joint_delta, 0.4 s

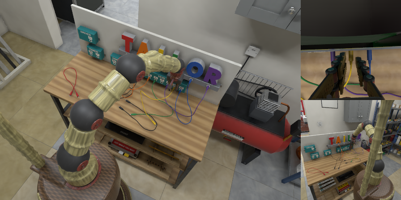R joints 18 28 30 71 7 37 -24, 736 -212 89, 25 -1 -97, 1 -100 1, 22. Torso joints 215. Base. Camera -145 -344 1164, 55 17 -82, 41 -91 9

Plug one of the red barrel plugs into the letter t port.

R494431470524483571540524
